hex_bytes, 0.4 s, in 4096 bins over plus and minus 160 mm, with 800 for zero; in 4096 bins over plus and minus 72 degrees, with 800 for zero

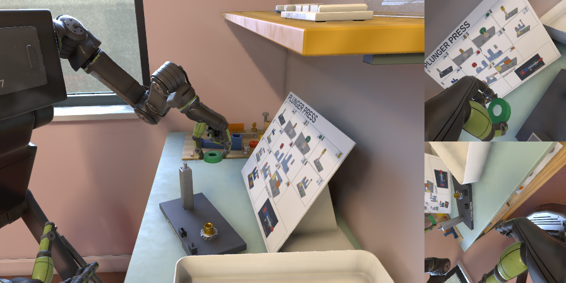R -270 402 498, 6 -17 98, 44 89 13, 96, tips 15 -12 123, 21 106 124, 4 106 125, -13 107 122, -28 104 102. L -7 351 796, -1 100 0, -100 -1 -5, 28, tips 15 -17 124, 16 -75 125, 7 -45 62, -10 -42 56, -22 -42 51. Base. Camera 504, -1 37 93, 100 3 0

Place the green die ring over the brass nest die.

7FF8007FC800800800000800800800800800800800800800800800800800800800C8E84495A7FD7F78ACDC6800800800800800800800800800800800800800800800800800800
